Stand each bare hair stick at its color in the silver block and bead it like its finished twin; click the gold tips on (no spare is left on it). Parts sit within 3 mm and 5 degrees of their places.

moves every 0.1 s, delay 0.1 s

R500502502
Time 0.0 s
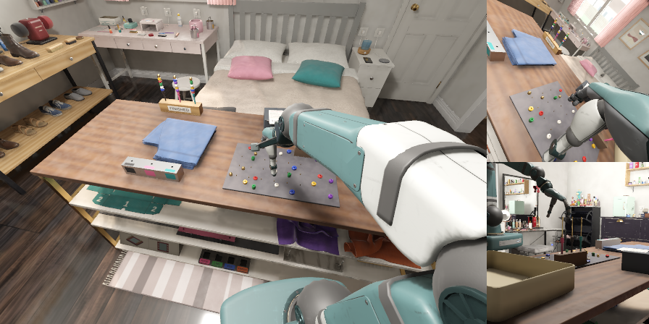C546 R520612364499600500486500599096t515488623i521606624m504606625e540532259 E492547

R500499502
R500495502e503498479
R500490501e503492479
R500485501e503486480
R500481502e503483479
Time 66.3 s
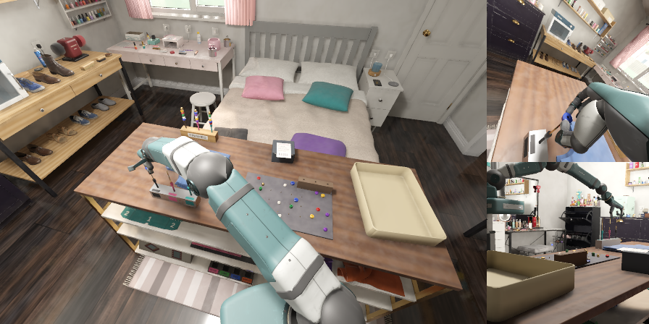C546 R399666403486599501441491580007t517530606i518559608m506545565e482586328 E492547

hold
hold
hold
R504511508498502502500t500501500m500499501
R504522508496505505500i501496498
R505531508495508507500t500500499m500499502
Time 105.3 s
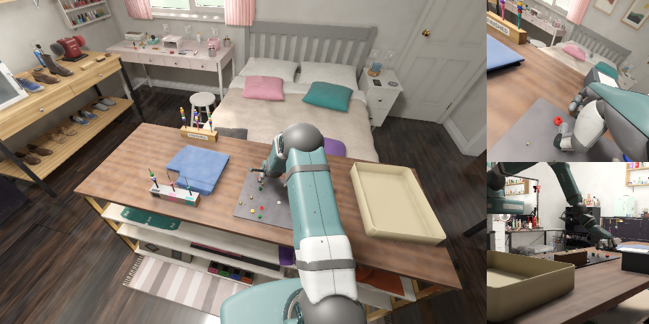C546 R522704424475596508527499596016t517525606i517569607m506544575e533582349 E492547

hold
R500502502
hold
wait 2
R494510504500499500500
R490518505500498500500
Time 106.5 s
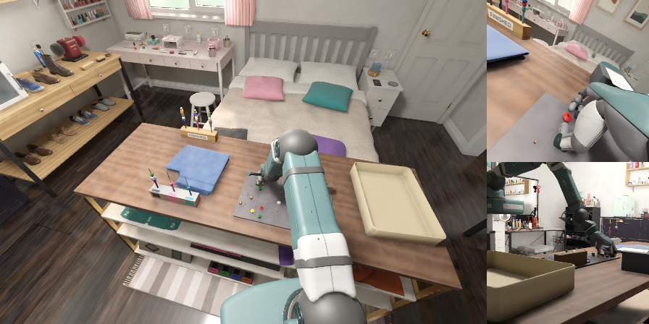C546 R519711425475596508525499597016t517525606i517569607m506544575e532589351 E492547

hold
Rt500500501
hold
Rt500505501i500495501
Ri500495500
hold
Ri501495500
Ri500495500
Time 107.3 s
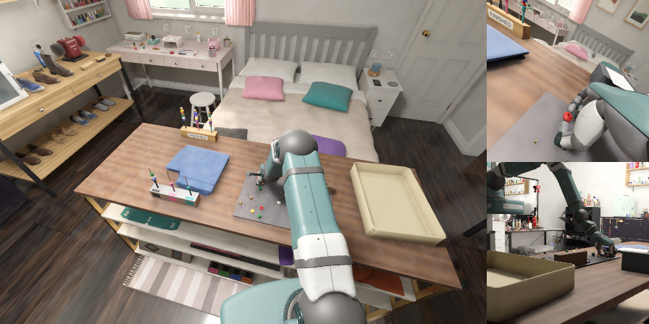C546 R519711425475596508525499597011t517528607i518564608m506544575e532589352 E492547

Ri500495500
Rt500498500i501495500
Ri501495500
Ri501495500
Rt500499500
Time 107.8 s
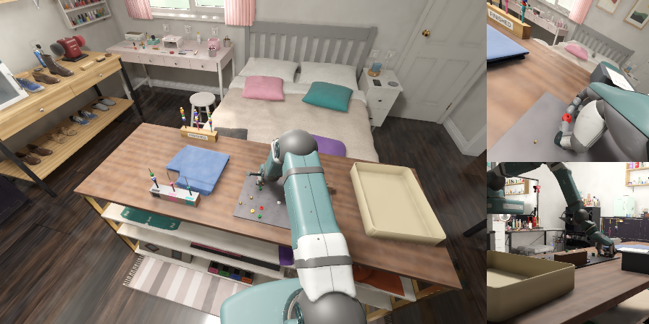C546 R519711425475596508525499597008t517527606i519558608m506544575e532589351 E492547

Rt500503499i500498498m500500499
Rt500506498i500497497m500500497
Rt501509497i501495496
Rt500507498m500500497
Ri501493497m500500497
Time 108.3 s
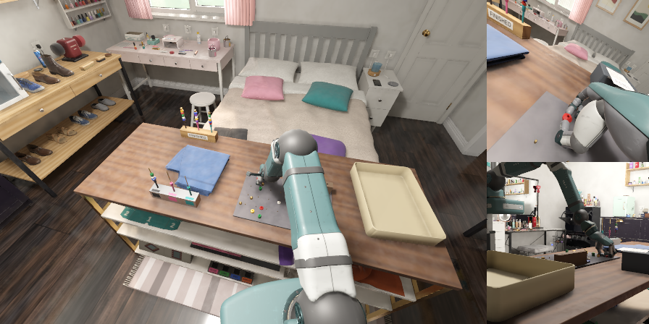C546 R519711425475596508525499597004t518531606i519557608m506544572e532589352 E492547

Ri501492496m500500497
Rm500500497
R499501502m500500497
R499490502m500500497
R496477502500499500500t500502498m500500497
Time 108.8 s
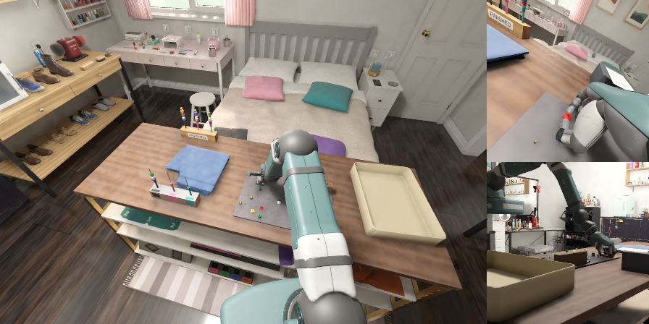C546 R520711425475596508525499597004t518532607i518558608m506544568e532587351 E492547

R485469499500497500500t499500499i501494498m500500497
R472468497500495500500t499499499i501495498m500501498
R461473496499493500500
R454479495499492500500i501494497
R451482494500491500500t500502499m500500501
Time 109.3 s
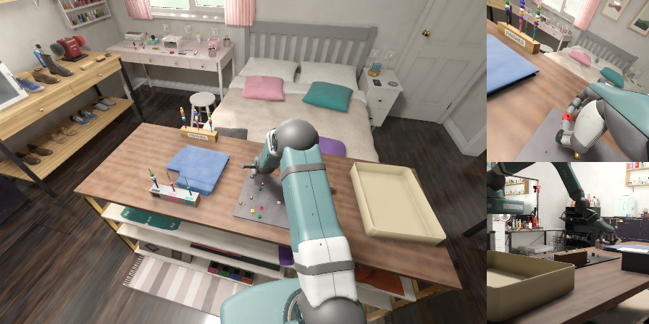C546 R509696423474596506519499598006t517530607i518557609m506544564e527577346 E492547

R451483494500491500500
R451483493499491500500
R451482494499491501500t500502498
R452482494500492501500t500503498m500500499
R452483494500492501500i501494497
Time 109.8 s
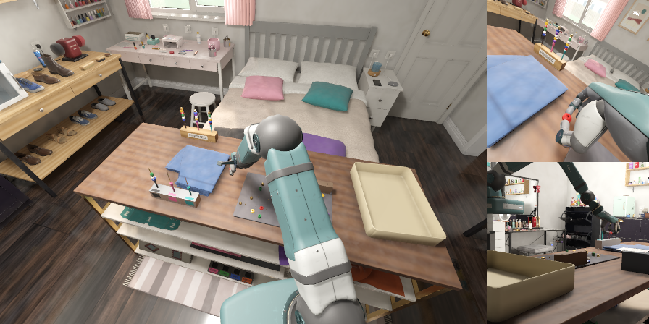C546 R483685419474597501502499600005t517530607i518557608m506544565e516571340 E492547

R452483494500491500500t500504497i501493496m500500498
R453482495499491500500t500504497
R453482495499492501500m500501499
R453482495500492501500
R453483495500492501500t500504497i502491495
